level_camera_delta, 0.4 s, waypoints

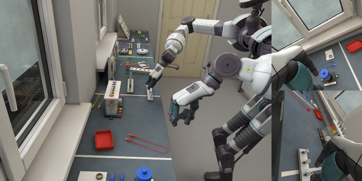R 138 705 1367, -27 95 14, -62 -6 -78, 10, tips 21 37 153, 23 80 155, 9 55 93. L 188 469 636, 0 100 -1, 96 1 28, 15, tips 22 -34 153, 23 -83 155, 9 -54 93. Base. Camera 777, 2 48 88, 100 -4 0

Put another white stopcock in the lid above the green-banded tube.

R499526501500497500501t500500500i500500500m500500500 L500500500500500500499t500500500i500500500m500500500 B500500500
